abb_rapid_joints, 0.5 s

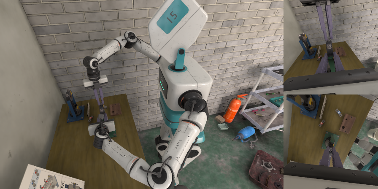R joints 125 7 -124 70 -44 77 118, 519 -38 1073, -1 6 -100, -95 -32 -1, 13. L joints 68 49 -78 96 -43 40 -69, 510 26 1014, 13 -93 -35, -99 -14 0, 23. Torso joints 383. Base. Camera 329 669 1648, -8 -79 -61, -99 11 -2
T_ROB_R: MoveAbsJ [124.6,7.3,-124.2,70.2,-44.3,76.9,118.4], vmax, fine, tool0;
T_ROB_R: g_MoveTo 12.8;
T_ROB_L: MoveAbsJ [67.7,49.5,-77.9,95.7,-43.2,39.6,-69.4], vmax, fine, tool0;
T_ROB_L: g_MoveTo 23.2;
Set_torso [383.0];
Set_base [0.0,0.0,0.0];

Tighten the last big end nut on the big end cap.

T_ROB_R: MoveAbsJ [127.0,5.0,-128.9,69.8,-39.7,75.5,145.8], vmax, fine, tool0;
T_ROB_R: g_MoveTo 27.8;
T_ROB_L: MoveAbsJ [67.6,49.5,-77.8,95.7,-43.0,39.7,-69.7], vmax, fine, tool0;
T_ROB_L: g_MoveTo 0.0;
Set_base [0.1,0.0,0.0];
